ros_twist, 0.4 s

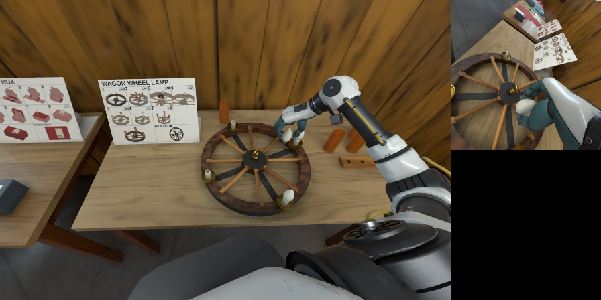R 429 -402 1002, -1 0 -100, 51 86 0, 27, tips 15 24 124, 24 67 125, 6 67 125, -10 43 56, -22 42 51. Base. Camera 67 -29 1503, 58 -21 -78, -34 -94 0

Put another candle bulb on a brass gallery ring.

twist: {linear: {x: -0.001, y: -0.001, z: 0.000}, angular: {x: 0.00, y: 0.00, z: 0.00}}
gripper: {position: 0.012}
thumb: {thumb_x: 0.000, thumb_y: 0.000, thumb_z: 0.000}
index: {index_x: 0.000, index_y: 0.000, index_z: 0.000}
middle: {middle_x: 0.000, middle_y: 0.000, middle_z: 0.000}
ring: {ring_x: 0.000, ring_y: 0.000, ring_z: 0.000}
little: {little_x: 0.000, little_y: 0.000, little_z: 0.000}
cmd_vel: {linear: {x: -0.183, y: -0.094}, angular: {z: 0.603}}
